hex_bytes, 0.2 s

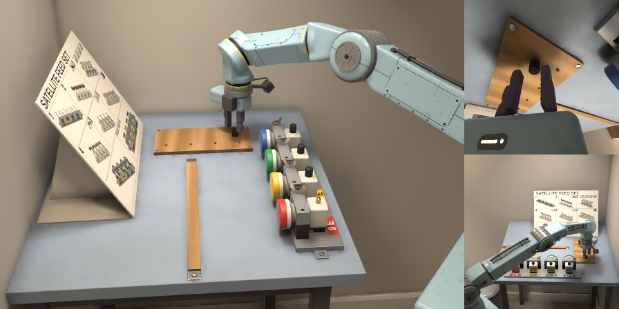R 12 652 1288, 0 100 0, 75 0 -66, 28. Base. Camera 692, 0 49 87, 100 1 0

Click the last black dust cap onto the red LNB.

7FF7E78868008008009CC800800800
